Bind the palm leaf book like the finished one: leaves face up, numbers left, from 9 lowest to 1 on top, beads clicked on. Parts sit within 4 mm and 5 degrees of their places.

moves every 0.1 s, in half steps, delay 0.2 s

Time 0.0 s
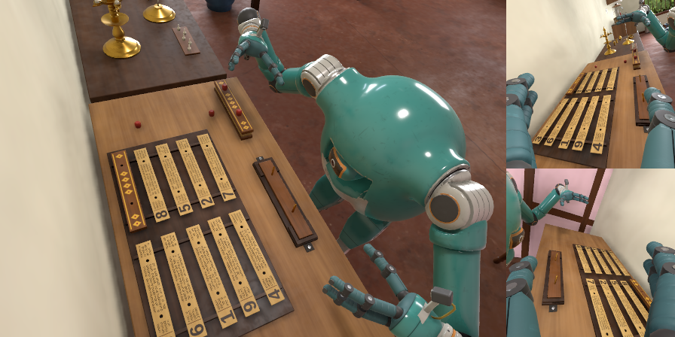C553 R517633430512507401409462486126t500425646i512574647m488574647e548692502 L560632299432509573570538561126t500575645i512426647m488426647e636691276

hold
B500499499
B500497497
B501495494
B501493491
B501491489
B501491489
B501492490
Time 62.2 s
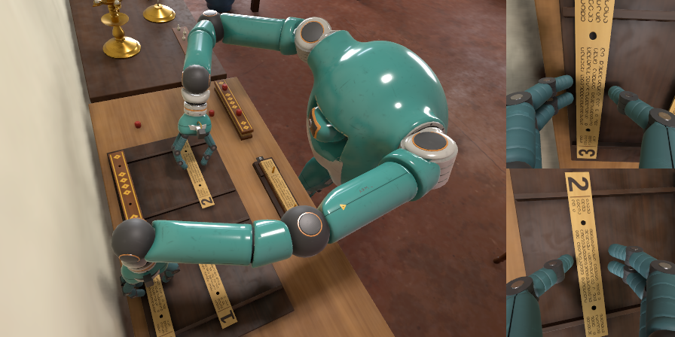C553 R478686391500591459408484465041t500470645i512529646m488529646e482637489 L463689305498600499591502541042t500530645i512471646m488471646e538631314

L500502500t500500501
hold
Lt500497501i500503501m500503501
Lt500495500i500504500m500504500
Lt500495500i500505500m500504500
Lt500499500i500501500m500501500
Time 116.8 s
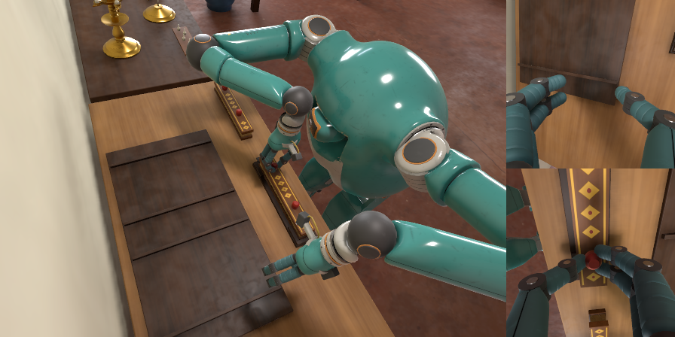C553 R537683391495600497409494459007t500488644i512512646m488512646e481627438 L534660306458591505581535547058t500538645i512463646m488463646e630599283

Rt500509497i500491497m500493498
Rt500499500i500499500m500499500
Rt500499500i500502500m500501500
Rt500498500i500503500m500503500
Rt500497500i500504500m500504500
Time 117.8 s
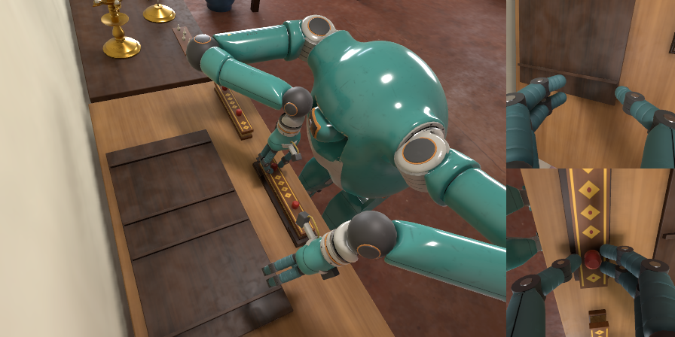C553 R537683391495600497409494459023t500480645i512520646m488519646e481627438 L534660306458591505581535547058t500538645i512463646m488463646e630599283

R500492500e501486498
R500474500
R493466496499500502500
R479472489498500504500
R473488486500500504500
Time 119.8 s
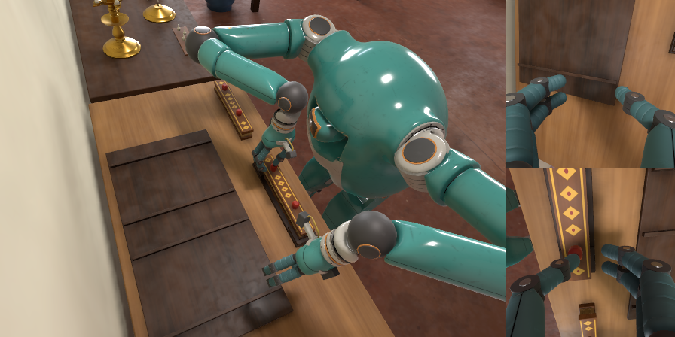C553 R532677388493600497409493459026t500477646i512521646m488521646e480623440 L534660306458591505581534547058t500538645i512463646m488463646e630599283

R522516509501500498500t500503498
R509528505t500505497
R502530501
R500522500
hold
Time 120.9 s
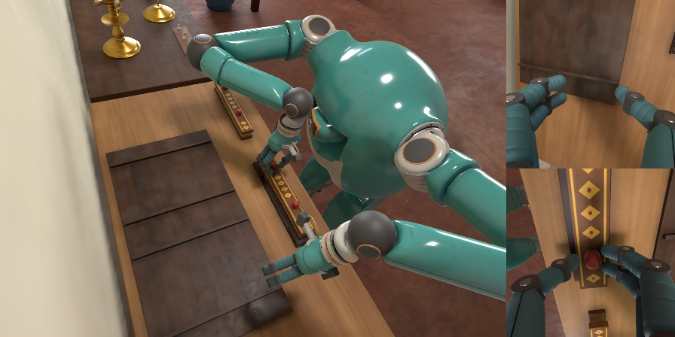C553 R537683391494600498409494459022t500480646i512519646m488520646e481627438 L534660306458591505581535547058t500538645i512463646m488463646e630599283

Ri500496500m500496500
Rt500504500i500496500m500496500
Rt500499500i500495500m500496500
Rt500502499i500499499m500499499
Rt500505498i500497499m500497499
Rt500508497i500497498m500497498
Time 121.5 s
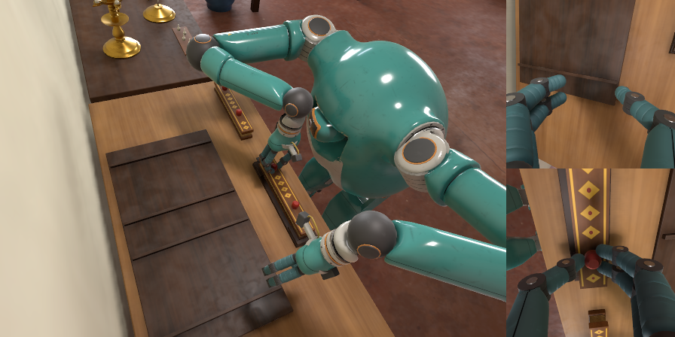C553 R537683391494600498409494459012t500485646i512514647m488515647e481627438 L534660306458591505581535547058t500538645i512463646m488463646e630599283

R500498500
R500494500t500506498i500496499m500496499
R500492500
hold
hold
hold
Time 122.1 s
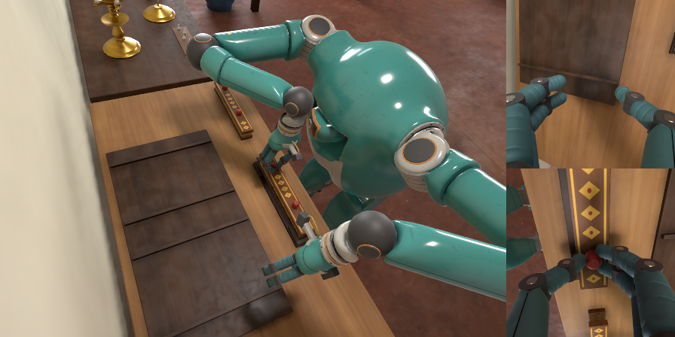C553 R537682391494600498409494459010t500487645i512514647m488515646e481626437 L534660306458591505581535547058t500538645i512463646m488463646e630599283

R500504500
R500508500
hold
hold
hold
R500502500t500504499i500497499m500497499
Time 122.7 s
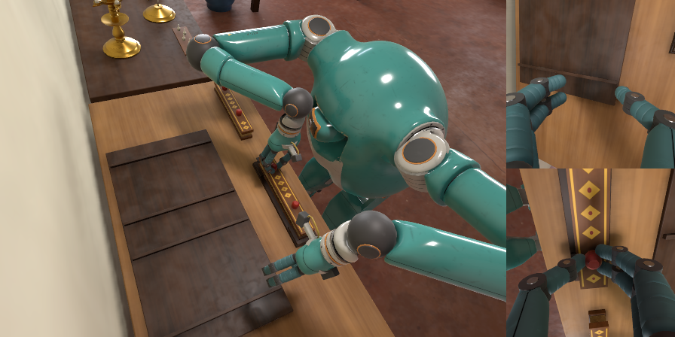C553 R537683391494600498409494459010t500487645i512514647m488514646e481627438 L534660306458591505581535547058t500538645i512463646m488463646e630599283

Rt500501500i500499500m500499500
Rt500499500i500501500m500501500
R498496499t500497500i500502500m500502500
R500476500t500496500i500504500m500504500
R495454502t500496500i500505500m500505500
R467448512495500502500t500488500i500512500m500512500
R434452525489500503500t500480500i500519500m500519500
R415462531488502505500t500481500i500518500m500517500
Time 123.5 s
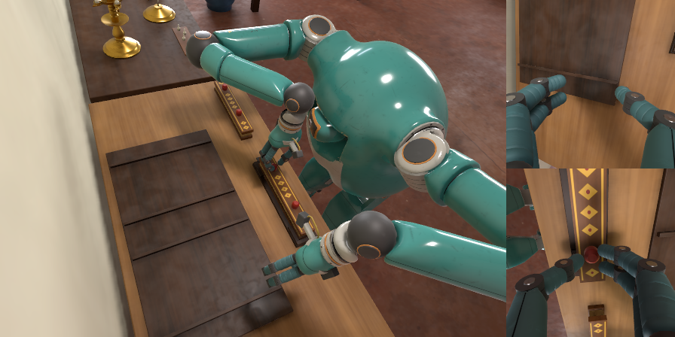C553 R536678391494600498409494459018t500483645i512517647m488518647e481624438 L534660306458591505581535547058t500538645i512463646m488463646e630599283

R408468531490502506500e490478612
R407474533490500506500e498480618
R408476540490500506500
R412480549490500506500
R415480557490500506500
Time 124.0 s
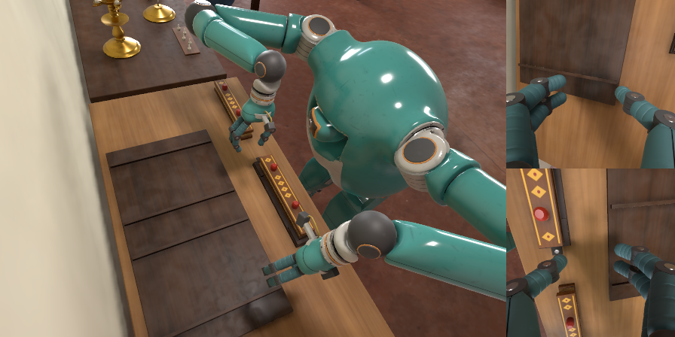C553 R514667398490599488409486461057t500462645i512537647m488537647e477617467 L534660306458591505581535547058t500538645i512463646m488463646e630599283

R420484565490502506500
R426486570490502506500
R433488578490500506500
R439488584489500508500
R447490585487502509500
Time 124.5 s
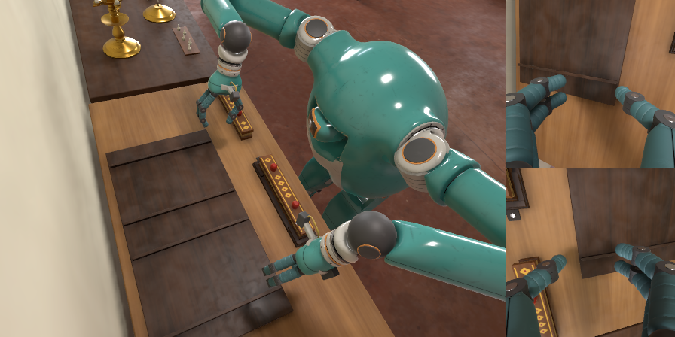C553 R491663414485596478410478463058t500462645i512537647m488537647e487614500 L534660306458591505581535547058t500538645i512463646m488463646e630599283

R453492584487502509500
R458496564487500507500
R464498540490500506500
R479500519
hold
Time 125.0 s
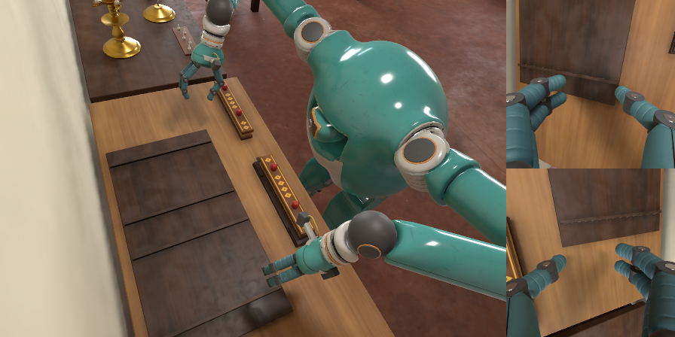C553 R476660435479592466411467467058t500462645i512537647m488537647e512602526 L535660306458591505581535547058t500538645i512463646m488463646e630599283

hold
L500500500
R500500500
hold
hold
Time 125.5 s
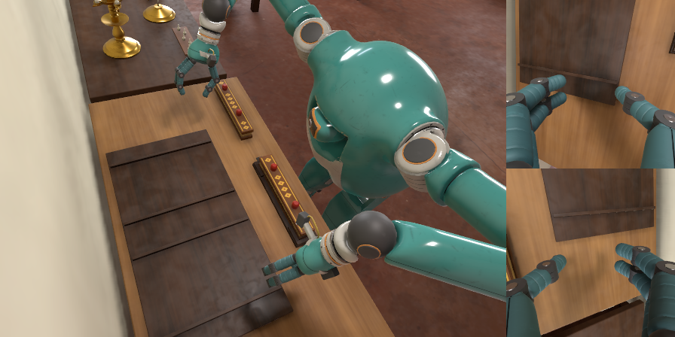C553 R474660438477591465412466468058t500462645i512537647m488537647e515600527 L534660306458591505581535547058t500538645i512463646m488463646e630599283

hold
hold
hold
hold
hold
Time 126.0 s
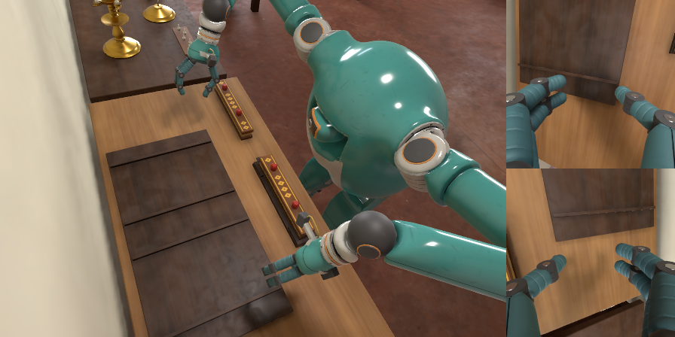C553 R474660438477591465412466468058t500462645i512537647m488537647e515600527 L534660306458591505581535547058t500538645i512463646m488463646e630599283

done
